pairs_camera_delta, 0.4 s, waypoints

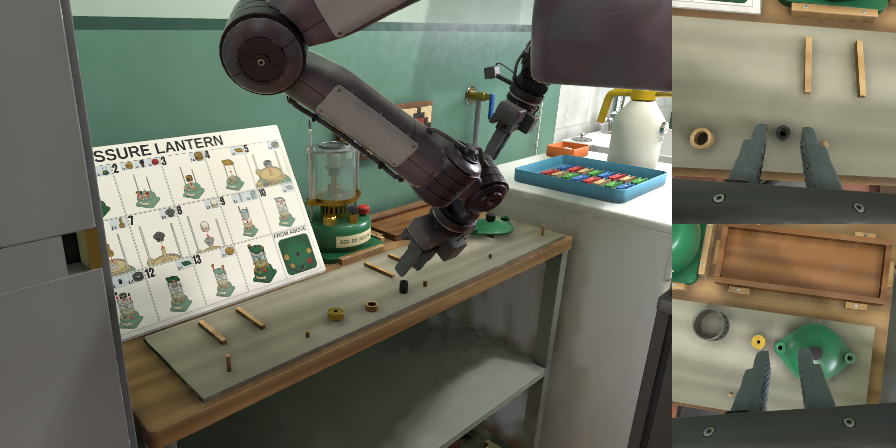R 327 -147 1139, -34 77 53, 60 -26 76, 24. L 126 70 914, -37 61 70, 78 -21 59, 29. Base. Camera 433, 0 -94 -33

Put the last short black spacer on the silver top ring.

R: position x=+0 y=+0 z=+0 | L: position x=-7 y=+10 z=+13 rotation rx=-0.1 ry=-0.1 rz=+0.4 | base forward=+0 left=+0 turn_left=+0.0
